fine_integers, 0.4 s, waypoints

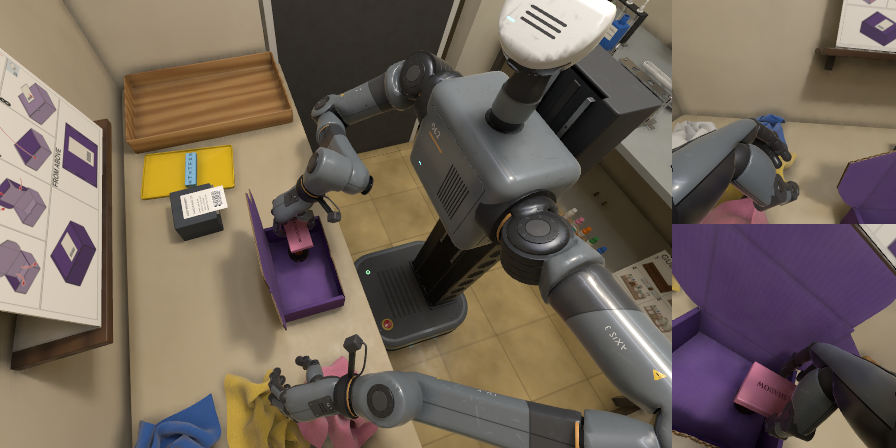R 440 -61 116, -13 -2 -99, 98 -14 -13, 33, tips 17 13 124, 26 79 125, 6 45 63, -13 42 57. L 527 258 154, 20 -62 -76, -95 -31 0, 29, tips 17 -24 124, 26 -69 125, 6 -70 125, -15 -69 121. Base. Camera 488 345 857, -17 -46 -87, -96 29 4
44048,-6084,11560,-23172,-20053,1719,3258,1652,1288,12397,2645,7886,12495,560,4506,6289,-1350,4223,5673,52663,25767,15410,21208,-15360,7828,2871,1688,-2425,12378,2554,-6917,12462,560,-6973,12472,-1458,-6942,12129,0,0,0

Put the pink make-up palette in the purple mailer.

44617,2691,9294,-23711,-20568,444,1744,1951,3109,12184,2553,6069,12193,560,4494,6341,-1339,4230,5674,52664,25790,15422,21172,-15380,7842,2886,1679,-2439,12378,2569,-6971,12466,560,-6967,12476,-1463,-6895,12131,22,-1,-3
